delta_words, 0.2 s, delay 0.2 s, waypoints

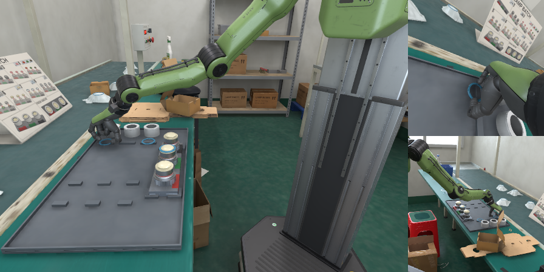R -331 376 733, -1 100 -1, -95 -1 32, 25, tips 16 19 107, 16 75 108, 6 44 71, -10 40 63. Base. Camera 1150, 1 43 90, 100 -1 0

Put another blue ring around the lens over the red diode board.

R right 28 up 15 near 26 tipaway 1 ccw 6 tipleft 1 close 15t500507498i501493497m500500498r500500498
